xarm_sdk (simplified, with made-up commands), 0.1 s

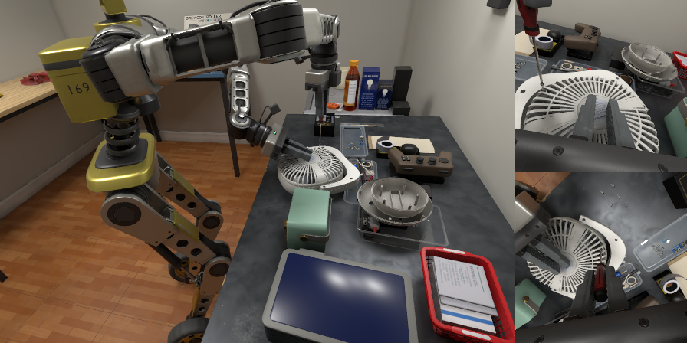R 515 -101 939, 0 0 -100, 78 63 0, 14. L 449 -160 843, 81 -45 -39, -48 -87 0, 16. Base. Camera 179 -799 1271, 16 81 -57, 97 -25 -8
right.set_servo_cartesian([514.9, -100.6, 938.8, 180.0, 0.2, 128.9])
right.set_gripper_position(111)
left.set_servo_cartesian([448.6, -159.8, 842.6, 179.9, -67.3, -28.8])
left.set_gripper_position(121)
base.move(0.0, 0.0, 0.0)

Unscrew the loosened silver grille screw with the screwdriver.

right.set_servo_cartesian([513.3, -94.6, 960.7, 179.8, -0.1, 123.7])
right.set_gripper_position(4)
left.set_servo_cartesian([448.5, -144.8, 857.8, 179.9, -65.5, -28.9])
left.set_gripper_position(133)
base.move(-0.1, 0.0, 0.0)
